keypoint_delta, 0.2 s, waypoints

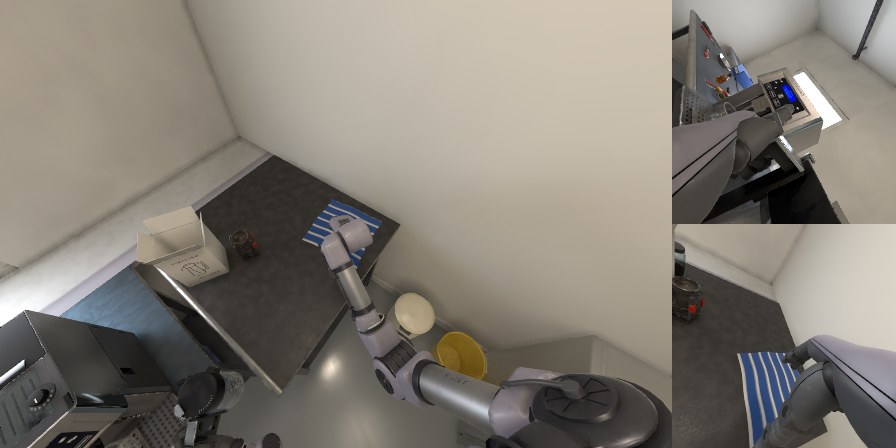R 5 678 397, 0 100 3, -28 -2 96, 96, tips 15 -12 123, 26 105 125, 5 106 125, -11 40 66, -27 38 59. L -373 739 -79, -48 -23 85, 87 -1 49, 0, tips 65 -96 79, 22 -47 71, 5 -46 66, -12 -44 61, -30 -51 72. Base. Head -31 56. Camera 963, 0 83 56, 100 0 0

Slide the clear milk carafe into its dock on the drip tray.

R500500500t500499500i500501500m500500500r500500500l500500500 L499500484467499481471499476t500500501i500499496m500498496r500499498l500501499 B500500500 E500500
